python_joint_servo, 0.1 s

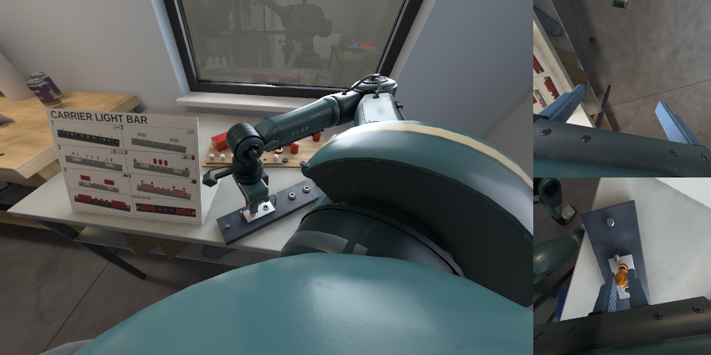R joints 83 75 -94 140 -100 84 -2, 289 -261 67, 0 0 -100, 92 -39 0, 18. L joints 124 42 -108 88 114 -97 44, 482 231 285, 0 0 -100, 0 100 0, 110. Torso joints 345. Base. Head -52 46. Camera 79 -63 475, 43 -55 -72, -78 -62 0
right.servo_j([1.455, 1.314, -1.647, 2.448, -1.737, 1.474, -0.031])
right.gripper.move(0.018)
left.servo_j([2.162, 0.736, -1.881, 1.541, 1.997, -1.686, 0.762])
left.gripper.move(0.110)
torso.move(0.345)
base.move(0.000, 0.000, 0.000)
head.move(-0.899, 0.800)

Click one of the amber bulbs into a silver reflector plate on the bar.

right.servo_j([1.434, 1.310, -1.659, 2.442, -1.765, 1.457, -0.029])
right.gripper.move(0.010)
